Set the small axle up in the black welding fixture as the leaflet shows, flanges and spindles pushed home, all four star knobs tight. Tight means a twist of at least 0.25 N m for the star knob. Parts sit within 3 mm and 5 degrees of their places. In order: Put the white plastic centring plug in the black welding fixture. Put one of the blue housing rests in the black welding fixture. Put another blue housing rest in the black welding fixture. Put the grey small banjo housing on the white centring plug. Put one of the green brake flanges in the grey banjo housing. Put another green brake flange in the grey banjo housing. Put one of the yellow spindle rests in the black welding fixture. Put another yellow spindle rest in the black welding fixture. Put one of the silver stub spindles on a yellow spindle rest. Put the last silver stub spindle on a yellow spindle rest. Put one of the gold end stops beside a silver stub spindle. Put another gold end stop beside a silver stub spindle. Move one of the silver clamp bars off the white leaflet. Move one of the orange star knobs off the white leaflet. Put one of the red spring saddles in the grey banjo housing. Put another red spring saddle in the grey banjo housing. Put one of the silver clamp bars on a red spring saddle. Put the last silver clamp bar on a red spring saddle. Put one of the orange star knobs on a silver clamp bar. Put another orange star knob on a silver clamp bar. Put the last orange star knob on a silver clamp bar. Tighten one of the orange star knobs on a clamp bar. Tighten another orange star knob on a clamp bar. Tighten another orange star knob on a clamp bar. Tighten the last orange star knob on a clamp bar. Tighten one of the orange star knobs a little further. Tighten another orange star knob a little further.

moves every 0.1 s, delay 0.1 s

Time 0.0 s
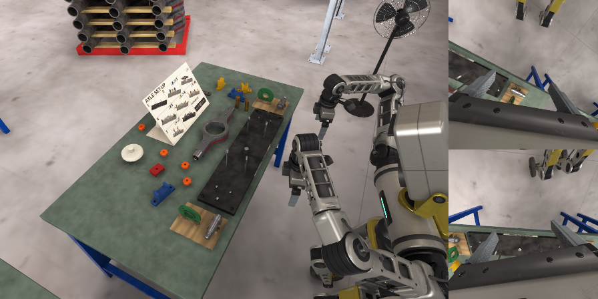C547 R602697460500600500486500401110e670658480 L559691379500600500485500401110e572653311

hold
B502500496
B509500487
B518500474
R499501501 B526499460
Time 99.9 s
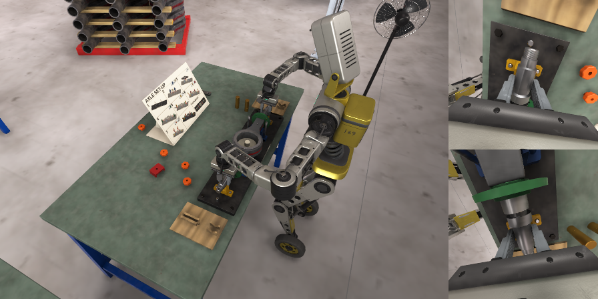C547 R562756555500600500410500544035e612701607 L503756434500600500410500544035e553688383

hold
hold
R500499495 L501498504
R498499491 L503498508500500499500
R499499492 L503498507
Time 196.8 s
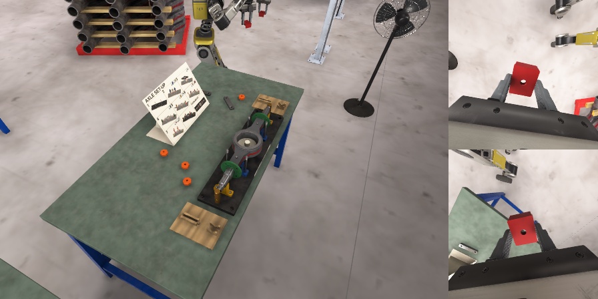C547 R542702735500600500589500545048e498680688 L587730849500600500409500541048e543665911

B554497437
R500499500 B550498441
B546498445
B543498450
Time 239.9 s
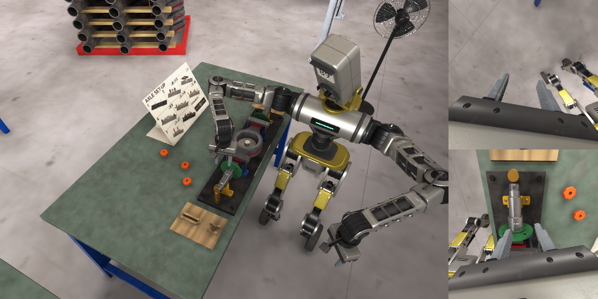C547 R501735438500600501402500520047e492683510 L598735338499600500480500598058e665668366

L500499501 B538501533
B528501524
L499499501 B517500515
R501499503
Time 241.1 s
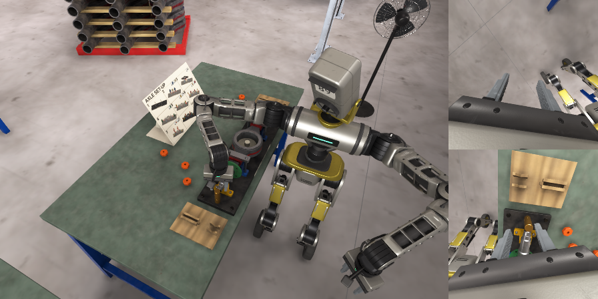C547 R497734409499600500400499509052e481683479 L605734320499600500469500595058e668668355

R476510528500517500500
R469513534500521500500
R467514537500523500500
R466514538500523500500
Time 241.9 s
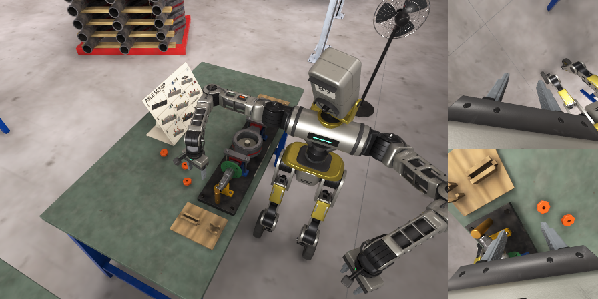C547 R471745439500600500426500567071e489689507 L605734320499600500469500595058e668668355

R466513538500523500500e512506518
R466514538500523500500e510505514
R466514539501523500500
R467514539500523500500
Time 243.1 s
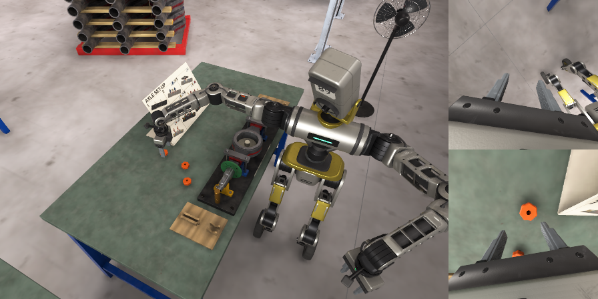C547 R426764489500600500523500597071e493692514 L605734320499600499469500595058e668668355

R490504510500507500500
R497501503
hold
R500500500
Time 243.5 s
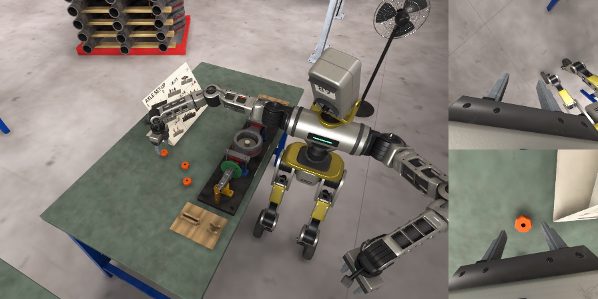C547 R422765493500600500532500595071e490691510 L605734320499600500469500595058e668668355

R500501500
R500506500501499500500
R500512500501498500500
R500518499500498500500
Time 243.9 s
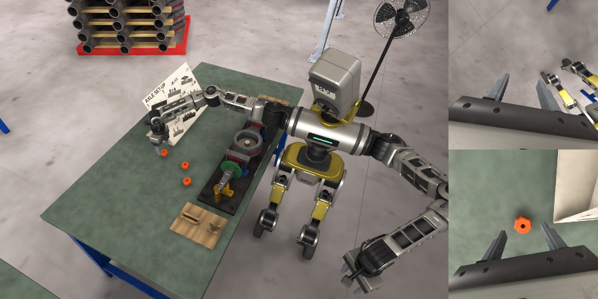C547 R422767493500600500531499595071e490691509 L605734320499600500469500595058e668668355

R500520499500498501500
R500516500
R500511500
hold
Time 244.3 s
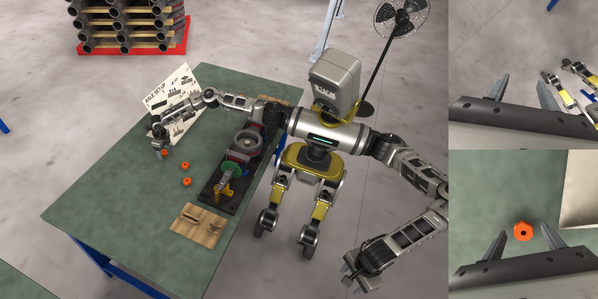C547 R422774493499600501529500596071e488691506 L605734320499600500469500595058e668668355

hold
R500500500
R500500500500500500460
R500500500500500500460
R500500499500500500460
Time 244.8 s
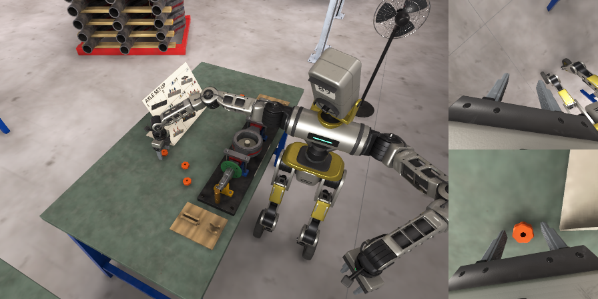C547 R422775493499600501529500596067e488691505 L605734320499600500469500595058e668668355

R500500500500500500461
hold
hold
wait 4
R500491500 L501500501
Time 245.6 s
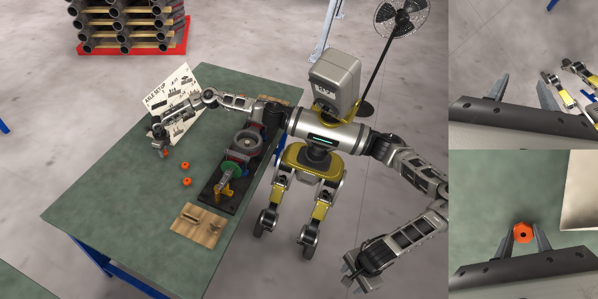C547 R422775493499600501529500596039e488691505 L605734320499600500469500595058e668668355

R502482498 L501500502500499500500
R512476489500500499500 L501500502
R523474480 L502500503500499500500
R530476474500500500500 L502500503
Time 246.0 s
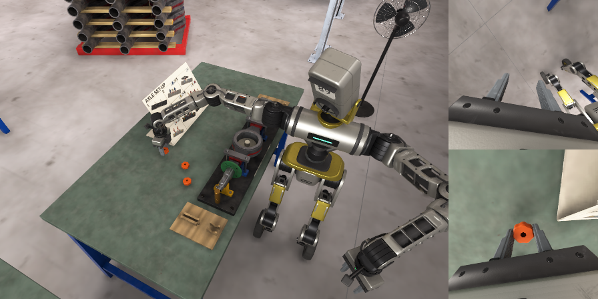C547 R426767490500600501529499596039e490691510 L605734321499600500468500595058e668668355

R534480470 L502500504500499500500
R536484468 L502500504500498500500
R536485468 L502500504
R536485468e506501507 L502500505500499500500
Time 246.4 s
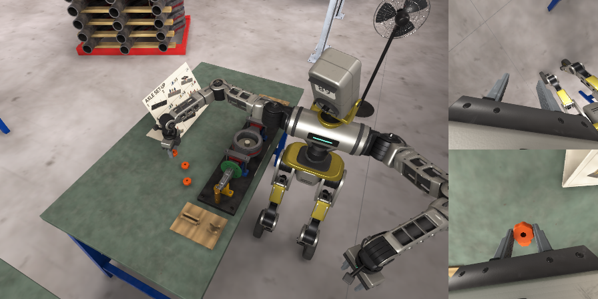C547 R441758477499600501529500596039e497690520 L606734323499600499466500594058e670667356

R536485468e503503503 L502500505500498500500
R536485467e501503501 L503500506500498500500
R536486467 L503500507500498500500
R536486467 L503500507501497500500
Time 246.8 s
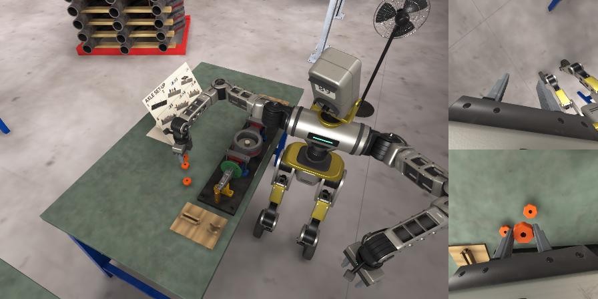C547 R457751463499600501529500596039e499691522 L608734325499600499463500593058e672667356

R537485468 L504500508501497500500
R536485468 L504500508500497500500
R536485468 L504500508500497500500
R536485468 L503500507500498499500
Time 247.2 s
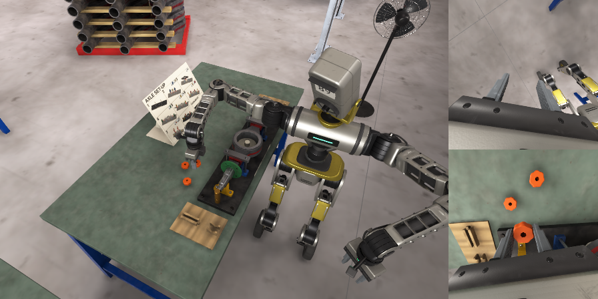C547 R473745449499600501529500596039e496690518 L609734329499600500459500591058e674666357

R535485468 L503500506500498499500
R535485468 L503500506500498500500
R536485468 L503500505500498500500
R535485468 L502500504
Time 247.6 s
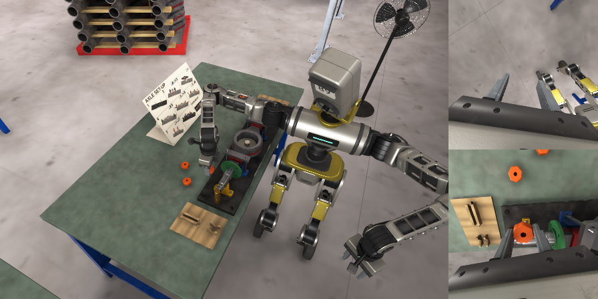C547 R489738435499600501529500596039e489688508 L610734331500600500456500590058e676666358

R533485470 L501499503500499500500
R527488476 L501500503
R519492483 L501500503500499500500
R510496491
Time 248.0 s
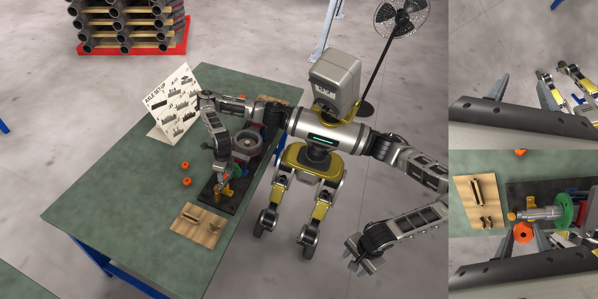C547 R502732423500600501529499596039e483686493 L611734333500600500455500589058e677666358

hold
hold
hold
B499500496
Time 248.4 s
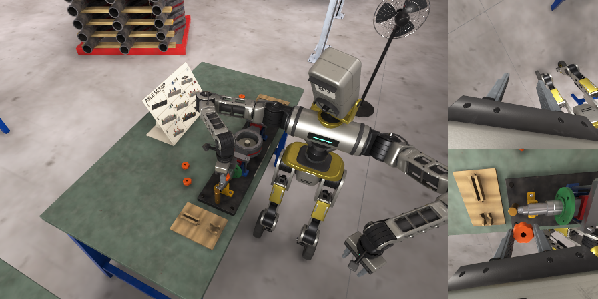C547 R504732422500600500529500596039e482686490 L611734333500600500454500589058e677665358

B497500486
B494500471
R500500502 B491500457
L499500501 B489501445
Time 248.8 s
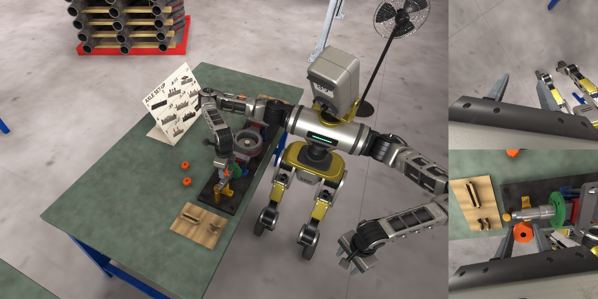C547 R502732430500600501535499594039e484686497 L604734335500600500460500592058e673666357

B488501437
L499500500 B487501432
B486501430
R500500501 B487501432
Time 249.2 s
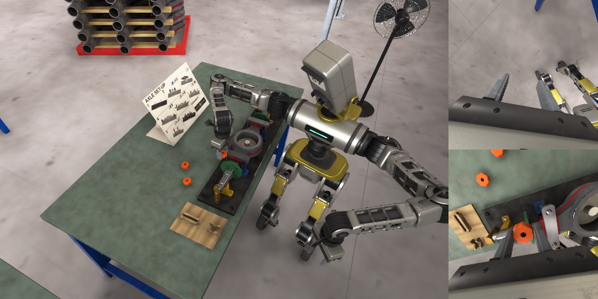C547 R501732457500600500552500585039e496686524 L582734343500600500479500598058e655666351

B488501438
B490500446
B492500457
R499500499 L501500500 B494500471
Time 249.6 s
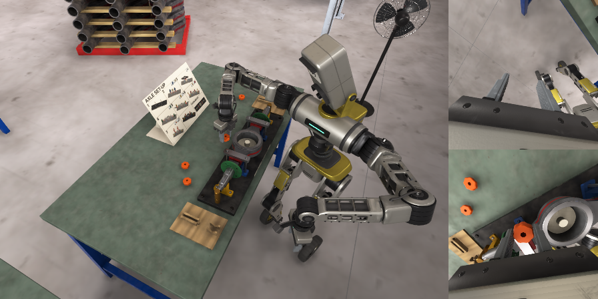C547 R505732482500600500567500574039e513686550 L563734355500600500497500600058e636666349

L501500499 B497500486
R500499498 L501500498 B500500494
B501500492
B501500482
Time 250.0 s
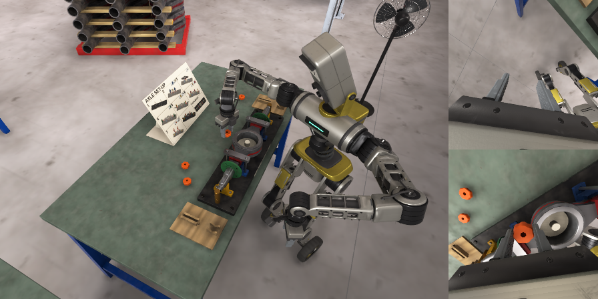C547 R506732487500600501570500571039e519686557 L560734358500600500501500600058e630666349

R500500501 B501500472
B502500463
R500500501 B502500456
L499500501 B502500449
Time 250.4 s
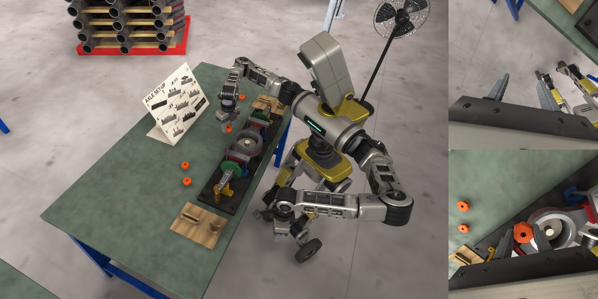C547 R507732497500600501577500564039e526686564 L549734364500600500511500599058e620666348

B503500442
B503500436
B504500431
B504500427
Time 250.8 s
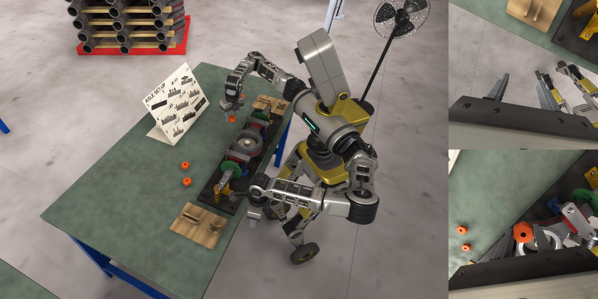C547 R513732517500600500587500549039e542686578 L529734378500600500529500596058e597665349

B504499423
B504499421
R501500501 L500500501 B504500420
B504500420
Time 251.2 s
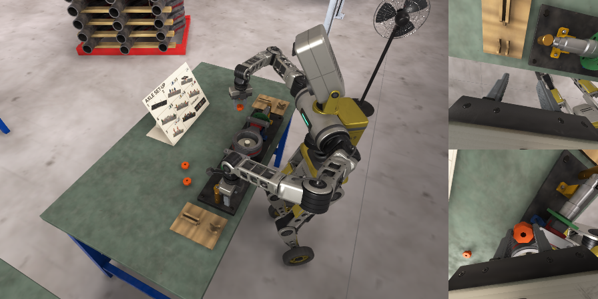C547 R525732540500600500596500527039e568686592 L508734401500600500551500586058e568666357

B504500421
B504500422
B503499425
B503499429
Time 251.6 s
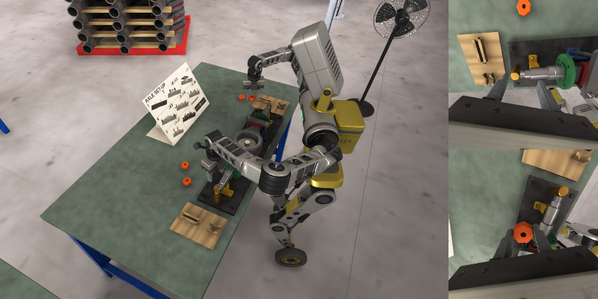C547 R543732559500600500600500503039e598686600 L492734429500600500570500571058e540666372

R500500500 B503500433
B503500438
B503500445
L500500499 B503500452
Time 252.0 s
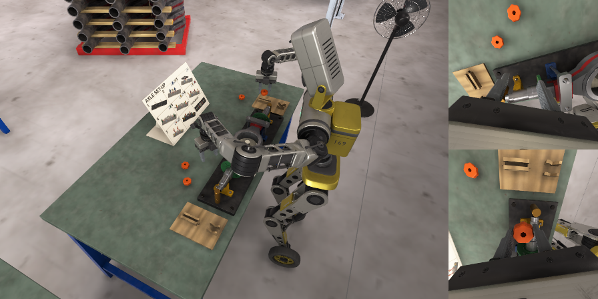C547 R563732573500600500598500481039e629686601 L485734457500600500584500554058e517666394

B502500460
R499500499 B502500468
B501500476
B501500485
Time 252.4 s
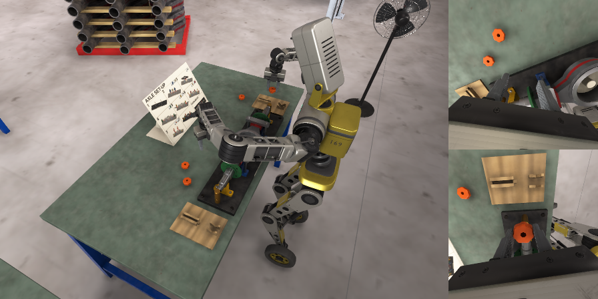C547 R572732577500600500596500472039e639686599 L484734470500600500589501546058e510666402

R499500500 L500500499 B500500493
hold
hold
hold
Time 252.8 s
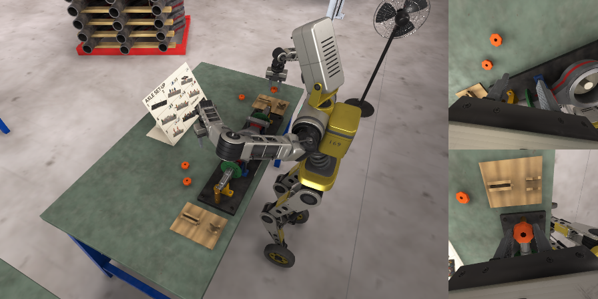C547 R574732578501600500595500470039e643686598 L484734472500600500590500544058e508666405

hold
R494499492500493500500 L496504496500498500513
R487499483500484500500 L492509492500496500500
R478499473500474500500 L487516487500494500500
R472498466500467500500 L483521483500492500500
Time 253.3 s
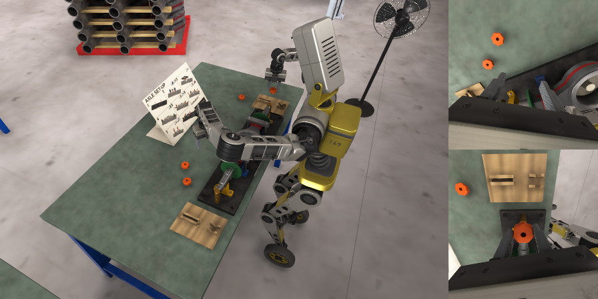C547 R572731574501600500598500481039e638686599 L482736470500600500588500547071e508667404

R470498463499464500500 L481523481500490500500
R470498462499463500500 L479524480500489500500
R470498462499463501500e449495494 L479525479500490500500
R469498462500463501500e450494491 L479525479500490500500
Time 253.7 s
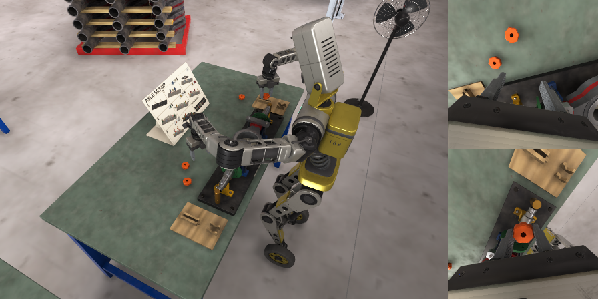C547 R559731559501600500594499534039e617685600 L474746462500600500581500559071e507672401

R469498462500463500500e448497486 L479525480500489500500
R469498462499463500500e450498482 L479525480500489500500
R470500463499463501500e455500480 L480523480500490501500
R472504465500465501500e459501478 L482521482500491501500
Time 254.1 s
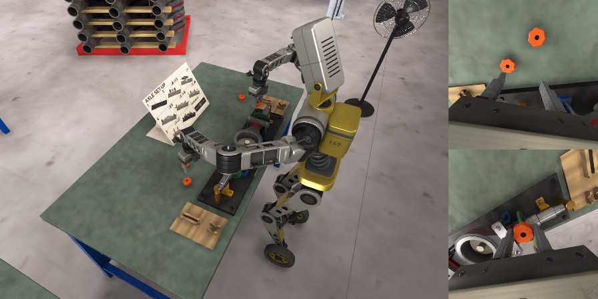C547 R545730542501600500560499580039e594683594 L465757453500600500570500572071e507678400

R480509475500474501500 L486516486500493500500
R489512486499484501500 L491511491500496500500
R496509495499493500500 L496505497500498501500
R499503499500498500500 L499501499
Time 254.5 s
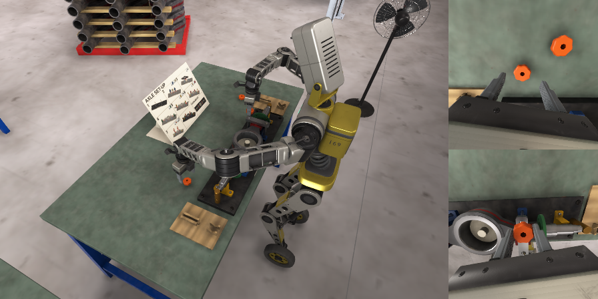C547 R536733530500600500524500597039e581685586 L458765446500600500562500578071e506682400

L500500499500500500500
L500500500
L500501501
L500506501500498500500
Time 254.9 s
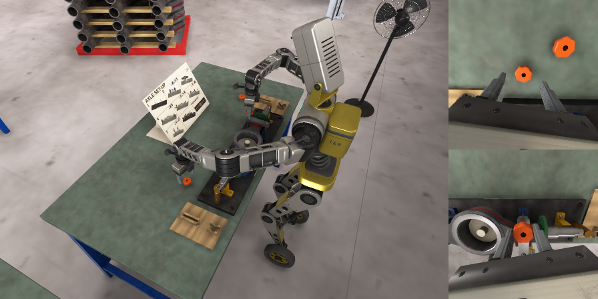C547 R536734530500600500522500598039e581685586 L458765446500600500561500579071e506682400

L499512500500497500500
L499517500500497500500
L499519500
L500517500500499500500
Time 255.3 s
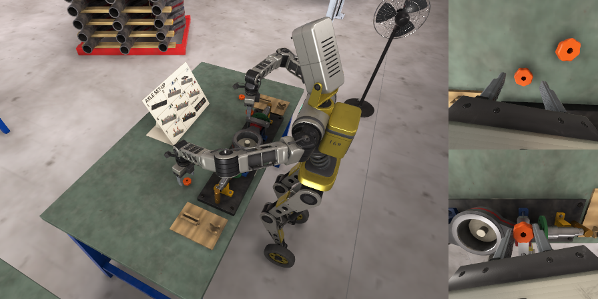C547 R536734530500600500522500598039e581685586 L458770446500600500559500581071e505684401

L500512500
L500506500
hold
hold
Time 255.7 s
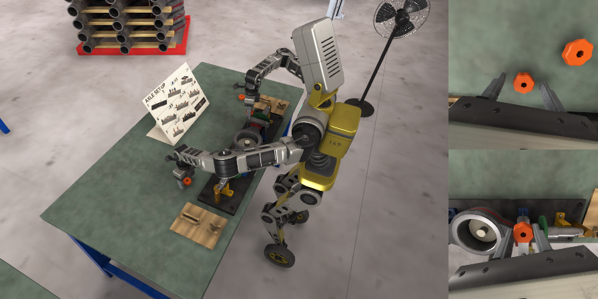C547 R536734530500600500522500598039e581685586 L458775446500600500558500582071e505687403

L500500500500500500460
L500499500500500500460
L500499500500500500460
L500500500500500500461
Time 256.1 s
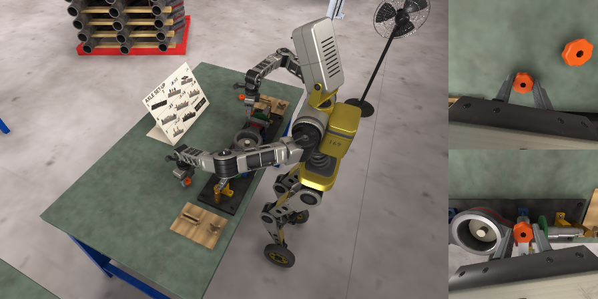C547 R536734530500600500522500598039e581685586 L458775446500600500558500582039e505687403

hold
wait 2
R500499500 L500490500
R500498500 L502479501
R500497500 L512470505500504500500e504481491
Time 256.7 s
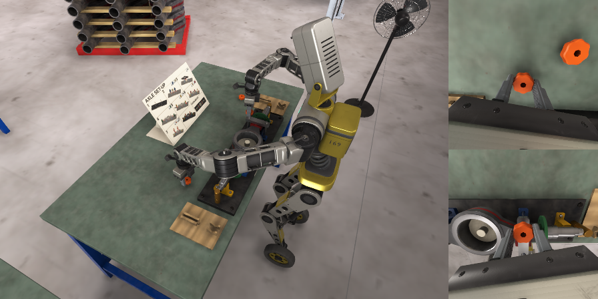C547 R536734530500600500522500598039e581685586 L458772446500600500558500581039e505686402

R500497500 L523465510500508500500
R500497500 L531464514500510499500
R500497500 L535466515500510499500
R500497500 L536468516500510499500
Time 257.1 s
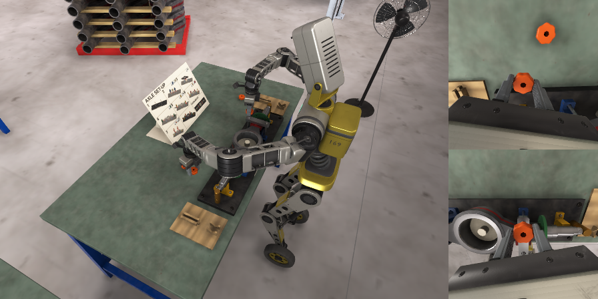C547 R536733530500600500522500598039e581684586 L471756452500600500569500573039e509676396

R500497500 L537468517500511499500
R500499500 L538468517500511500500
R500502500 L537468517500510500500
R500504500 L537469516500510499500e504483502
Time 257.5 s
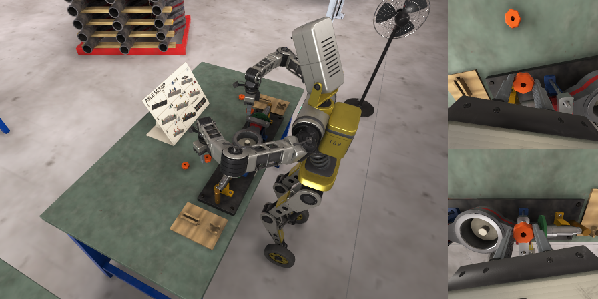C547 R536732530500600500522500598039e581684586 L485743459499600500578500562039e511672393

R500504500 L538470517500511499500e503482505
R500503500 L539474518500511499500e502484508
R500503500 L538482517500510499500
R500503501 L527499512500507500500
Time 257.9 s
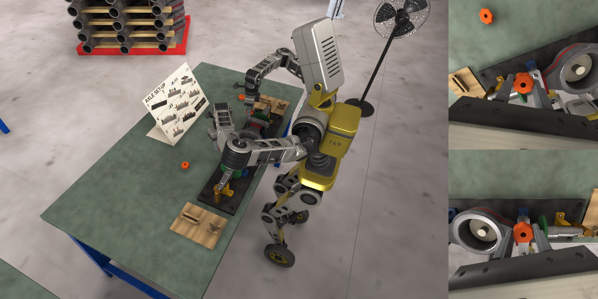C547 R536734530500600500522500598039e581685586 L502731466500600500587500549039e512664395

R500502500 L513513506500504500500
L504513502500502499500
hold
hold
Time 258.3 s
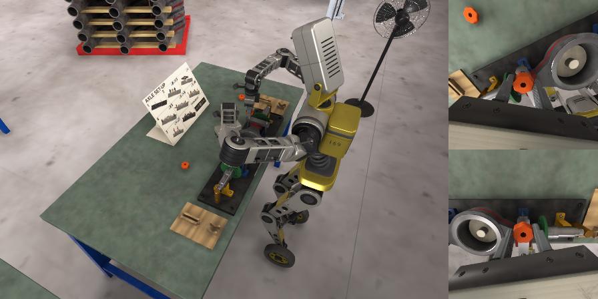C547 R536734530500600500522500598039e581685586 L507734469500600500590500544039e511664398

hold
hold
hold
L499500500
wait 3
R500502500 L500501501
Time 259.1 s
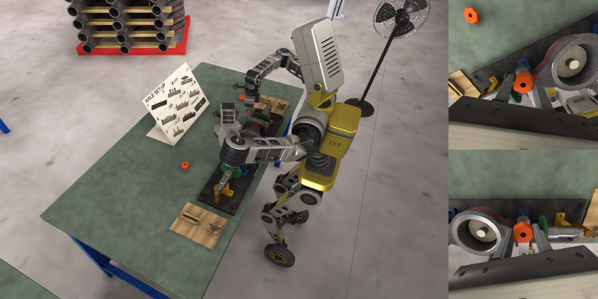C547 R536734530500600500522500598039e581685586 L507734469500600500590500544039e511664398

R500504501 L500503501
R500505501 L500505501
R500505500 L500506500
R501505499 L500506500
